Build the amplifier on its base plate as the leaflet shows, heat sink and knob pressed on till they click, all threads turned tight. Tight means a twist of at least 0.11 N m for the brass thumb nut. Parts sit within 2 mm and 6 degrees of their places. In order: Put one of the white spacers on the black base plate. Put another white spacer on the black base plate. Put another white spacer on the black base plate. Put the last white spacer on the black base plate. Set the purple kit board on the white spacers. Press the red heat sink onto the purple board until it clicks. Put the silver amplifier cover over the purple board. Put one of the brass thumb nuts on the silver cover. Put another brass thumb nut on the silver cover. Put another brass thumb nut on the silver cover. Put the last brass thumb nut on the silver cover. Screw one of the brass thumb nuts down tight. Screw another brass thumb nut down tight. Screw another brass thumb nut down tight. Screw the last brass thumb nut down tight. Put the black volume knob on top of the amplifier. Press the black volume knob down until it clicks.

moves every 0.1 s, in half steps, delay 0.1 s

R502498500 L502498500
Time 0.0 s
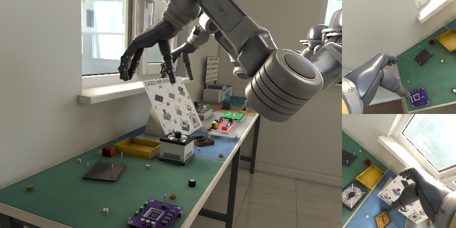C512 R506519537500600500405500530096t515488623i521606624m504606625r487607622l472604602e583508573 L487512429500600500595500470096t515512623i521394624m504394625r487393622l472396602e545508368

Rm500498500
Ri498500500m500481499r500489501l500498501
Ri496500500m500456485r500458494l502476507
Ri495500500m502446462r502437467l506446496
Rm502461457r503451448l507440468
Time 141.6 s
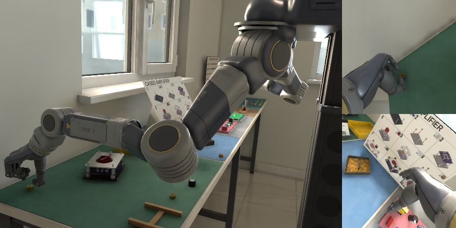C512 R552570602499599485400500504096t515488623i521606624m504606626r488607621l472604602e634531560 L407589433491600503592509462014t517474606i517433608m506457574r490460566l478461560e501542379

R499498496
hold
hold
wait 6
L500510498
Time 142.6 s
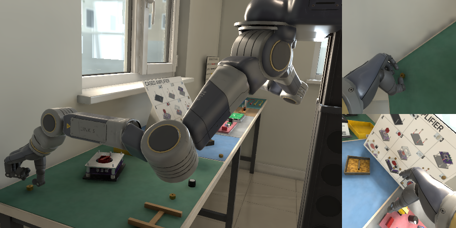C512 R551570602499599485400500504096t515488623i521606624m504606626r488607621l472604602e634531560 L407589433491600503592509462014t517474606i517433608m506457574r490460566l478461560e501542379

L500520498
L500526498
L500524498
L502514498
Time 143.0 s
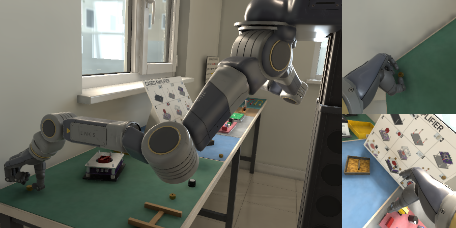C512 R551570602499599485400500504096t515488623i521606624m504606626r488607621l472604602e634531560 L406594432491600503592509462014t517474606i517433608m506457574r490460566l478461560e502544380

hold
hold
hold
Lt500496500i500505500
hold
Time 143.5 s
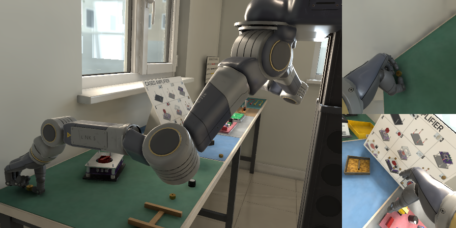C512 R551570602499599485400499504096t515488623i521606624m504606626r488607621l472604602e634531560 L407595432491600503592509462013t517473606i517434608m506457574r490460566l478461560e502544380

Lt500496500i500505500
Li500505500
Lt500498501i501505500
Lt500498501i501505500
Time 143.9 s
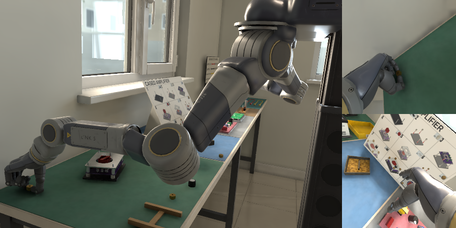C512 R551570602499599485400500504096t515488623i521606624m504606626r488607621l472604602e634531560 L407595432491600503592509462005t517469606i518440608m506457574r490460566l478461560e502544380

Lt501500500i500501499
Lt500499499i500502498m500500499r500500499l501500499
Lt501496498i501504497m500500497r500500497l501500497
Lt501495497i501506497
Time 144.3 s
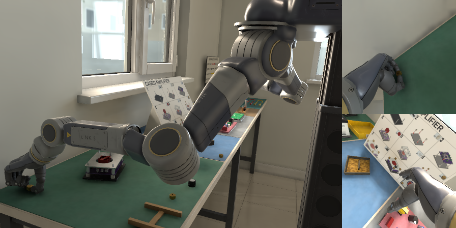C512 R551570602499599485400500504096t515488623i521606624m504606626r488607621l472604602e634531560 L407595432491600503592509462004t518468606i518441607m506457573r490460565l479461559e502544380

Lm500500497r500500497l501500497
Lt500495498i501507498m500500497r500500497
Lm500500497r500500497l501500498
Lm500500497r500500497l500500498
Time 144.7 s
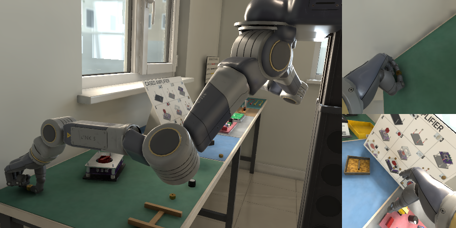C512 R551570602499599485400500504096t515488623i521606624m504606626r488607621l472604602e634531560 L407595432491600503592509462003t518467606i518442608m506457569r490460561l479461555e502544380

Lm500500497r500500497l500500498
L502488500
L504472501i501507496m500500497r500499498l500499498
L519458508
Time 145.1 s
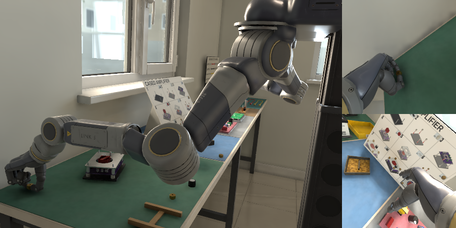C512 R551570602499599485400500504096t515488623i521606624m504606626r488607621l472604602e634531560 L407592433491600503592509462003t518467606i518442608m506457566r491460558l479461553e502543379

L542450525e511500484
L560452537m500499498r499499499l500499499e517506487
L571460543e520512494
L576464546e521516498
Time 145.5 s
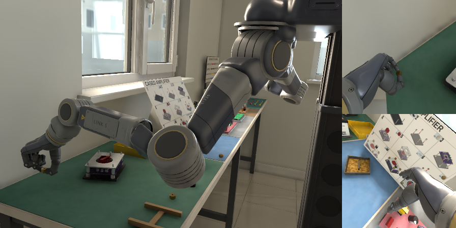C512 R551570602499599485400499504096t515488623i521606624m504606626r488607621l472604602e634531560 L419582440491600503592510462003t518467606i518442608m506456563r490459557l478459552e506545377

L578464547m500499500r500499499l500499499e516516503
L574468546e511514506
L569474543e506512509
L556486536
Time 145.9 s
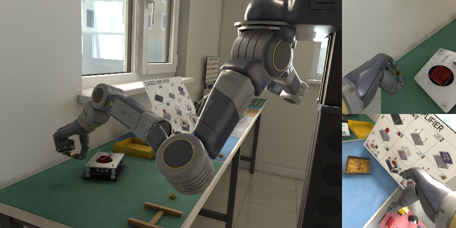C512 R551570602499599485400500504096t515488623i521606624m504606626r488607621l472604602e634531560 L435575451491600503592510462004t518467606i518442608m506455563r490458556l478458551e509548378

L536500522
L520508510
L507506504
L502502498502502500500
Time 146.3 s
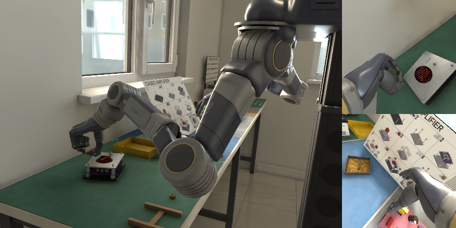C512 R551570602499599485400500504096t515488623i521606624m504606626r488607621l472604602e634531560 L440576455491600503592509462004t518467606i518442608m506455563r490458556l478458551e510550380

L500500498
hold
hold
L500498498
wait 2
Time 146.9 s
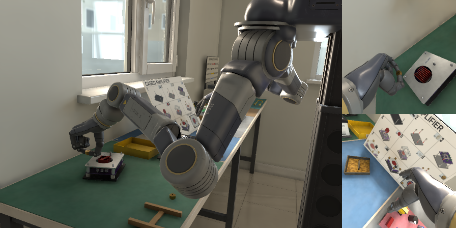C512 R551570602499599485400500504096t515488623i521606624m504606626r488607621l472604602e634531560 L440576455491599504592510462004t518467606i518442608m506455563r490458556l478458551e511551379

hold
L500508498496500497500
L500516498495500495500
L502520498
L503522496
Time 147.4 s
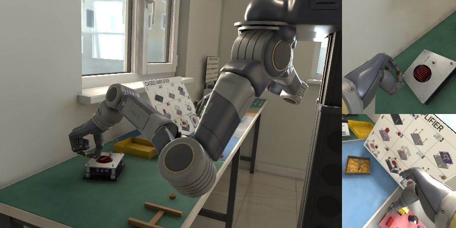C512 R551570602499599485400500504096t515488623i521606624m504606626r488607621l472604602e634531560 L440579455493600502592507461004t518467606i518442608m506455563r490458556l478458551e510551380

L501518496
L500512498
L500512500
L502512498
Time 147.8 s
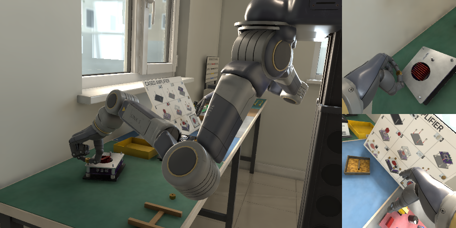C512 R551570602499599485400499504096t515488623i521606624m504606626r488607621l472604602e634531560 L440582454493600502592507461004t518467606i518442608m506455563r490458556l478458551e512552381

L502506498
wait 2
Rm500499500
Ri498500500m500482499r500492501l500499501
Ri496500500m501455486r500463497l502480507
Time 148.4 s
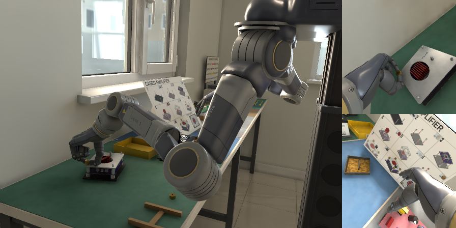C512 R551570602499599485400499504096t515488623i521606624m504605626r488606621l472604602e634531560 L440583454493600502592507461004t518467606i518442608m506455563r490458556l478458551e512552381

Ri495500499m502445462r501438471l505449498
Rm502462456r502447452l507439471
Rm502484470r501476453l504462453
Rl502488465
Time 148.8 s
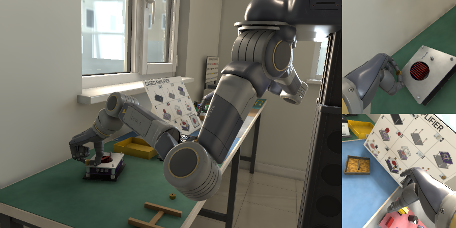C512 R551570602499599485400499504073t515488623i516605623m506546584r489540583l478542587e634531560 L440583454493600502592507461004t518467606i518442608m506455563r490458556l478458551e512552381

Rm500499493l500500484
Rr501501497
Rr501500498l500501497
Rr500500499l501500498
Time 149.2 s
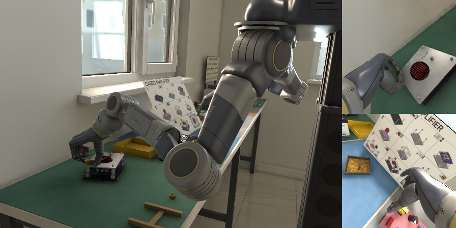C512 R551570602499599485400499504072t515488623i516606623m506544574r490540567l478539561e634531560 L440583454493600502592507461004t518467606i518442608m506455563r490458556l478458551e512552381

Rl501500499
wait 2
R500498498e485524495
Re470550488
Re460558486
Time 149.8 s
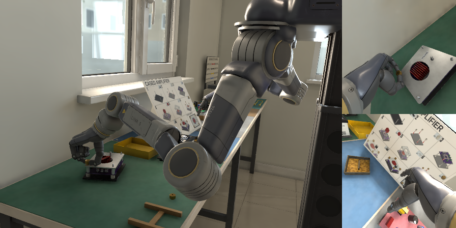C512 R551570602499599485400499504072t515488623i516606623m506544574r490540566l479539560e631536559 L440583454493600502592507461004t518467606i518442608m506455563r490458556l478458551e512553381

Re456554485
Re454548486
Re451544488
Re449540488
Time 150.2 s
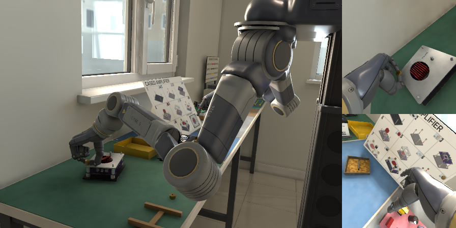C512 R551570602499599485400499504072t515488623i516606623m506544574r490540566l479539560e624545556 L440583454493600502592507461004t518467606i518442608m506455563r490458556l478458551e512553381

Re449534489
Re449530489
Re449526491
Re451522492
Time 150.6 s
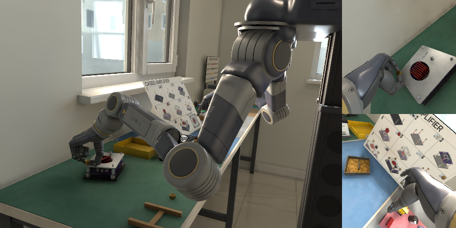C512 R551570602499599485400499504072t515488623i516606623m506544574r490540566l479539560e610555552 L440583454493600502592507461004t518467606i518442608m506455563r490458556l478458551e512553381

Re455516493
hold
hold
hold
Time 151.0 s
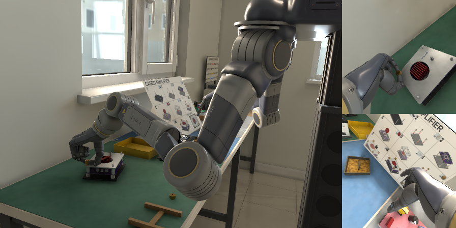C512 R551570602499599485400499504072t515488623i516606623m506544574r490540566l479539560e604557551 L440583454493600502592507461004t518467606i518442608m506455563r490458556l478458551e512552381

hold
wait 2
R502496500t500503501i499498501 Li501506497r500499500
R502486502t500514501i499484501 L500500498498500500500t500498499i501503499
R500472508500504500500t500516501i500481497 Lt500501500i500501500r500501500
